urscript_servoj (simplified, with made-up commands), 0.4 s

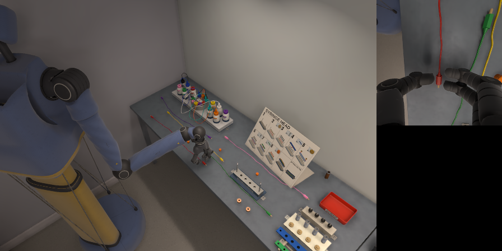R joints -10 11 54 102 44 -110 -56, 259 -785 24, 0 0 -100, 78 -63 0, 19, tips 0 -21 158, 15 20 160, -15 20 160. Torso joints 926. Base. Camera -764 -1083 1402, 67 24 -70, 23 -97 -10
servoj([-0.1684, 0.1838, 0.9349, 1.7838, 0.7672, -1.9159, -0.9806])
rq_move(223)
set_thumb([0.000, -0.021, 0.158])
set_index([0.015, 0.020, 0.160])
set_middle([-0.015, 0.020, 0.160])
set_torso([0.926])
set_base([0.000, 0.000, 0.0000])

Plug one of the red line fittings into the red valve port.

servoj([-0.1466, 0.1644, 0.9489, 1.7506, 0.7643, -1.8734, -1.0029])
set_middle([-0.015, 0.019, 0.160])
set_base([0.000, 0.000, 0.0001])
